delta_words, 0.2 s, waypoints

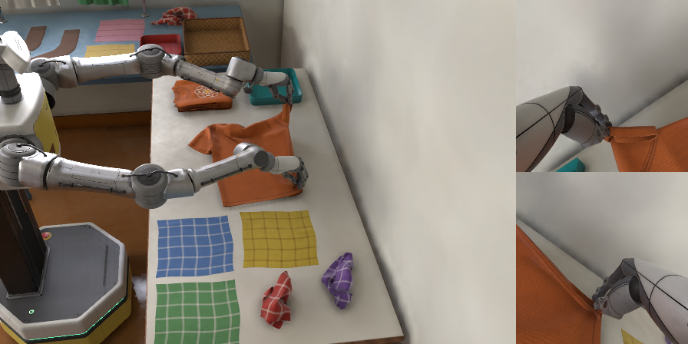R 161 1241 1307, 37 93 5, 92 -37 12, 0, tips 18 44 134, 26 55 136, 3 52 134, -11 50 131. L 136 1148 1651, 42 91 5, -90 42 -12, 0, tips 18 -46 133, 27 -55 136, 6 -43 130, -11 -51 132. Base. Camera 1288, 1 68 74, 100 -2 0

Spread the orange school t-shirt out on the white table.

R right 1 near 1 ccw 1t507544473i492473486m503489494r500502500 L left 8 down 2 near 2 ccw 1 tipleft 1t506460475i490529484m499504497r500500500
